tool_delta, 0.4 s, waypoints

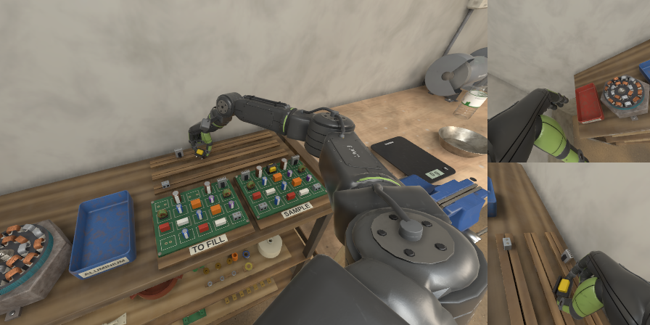R -152 498 587, -7 99 -9, -89 -2 46, 17, tips 16 24 124, 15 67 125, 6 45 63, -10 42 56, -22 42 51. L -569 216 0, 0 100 0, 66 0 -75, 96, tips 15 12 123, 21 -106 124, 4 -106 125, -13 -107 122, -28 -104 102. Base. Head -42 43. Camera 545, 0 69 73, 100 0 0

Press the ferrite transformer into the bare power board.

R500504500498459458485t500515496i502486496m500500500r500500500l500500500 L499500500500500500500 B499500500
